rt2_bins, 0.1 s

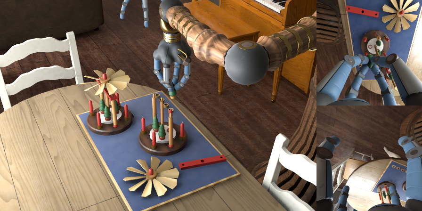R 684 -493 310, 0 0 -100, 0 100 0, 195, tips 0 -110 179, 109 0 179, 0 109 179, -109 0 179. L 613 93 270, 0 0 -100, 42 91 0, 15, tips 0 19 179, 16 1 179, 0 -16 179, -18 0 179. Camera 734 1381 1055, -4 -83 -56, -100 7 -3

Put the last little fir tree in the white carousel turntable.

0 128 128 128 128 128 128 0 128 128 128 128 128 128 128 128 128 128 128 128 130 125 112 128 128 129 254 128 128 127 127 128 128 128 129 128 129 128 128
